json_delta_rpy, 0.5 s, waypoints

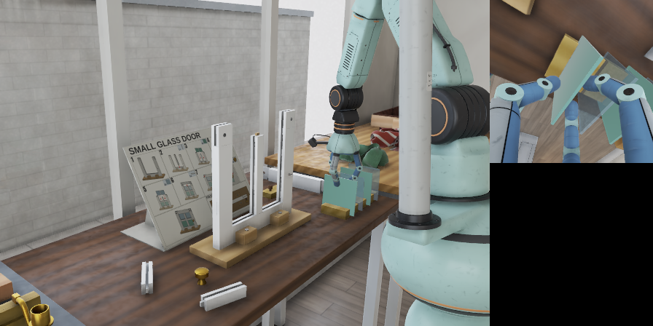R 343 -86 110, 1 -3 -100, 26 -97 3, 31, tips 0 -24 147, 20 12 146, -20 12 146. Base. Camera -501 882 525, 78 -56 -28, -58 -81 1

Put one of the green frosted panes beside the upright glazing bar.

{"arm": {"position": {"x": 0.1, "y": -0.1, "z": 0.2}, "grip": 0.00, "thumb": {"thumb_x": 0.0, "thumb_y": 24.7, "thumb_z": -4.4}, "index": {"index_x": -11.2, "index_y": -6.8, "index_z": 0.1}, "middle": {"middle_x": 11.5, "middle_y": -7.0, "middle_z": 0.0}}, "base": {"forward": 0.0, "left": 0.1, "turn_left": 0.0}}
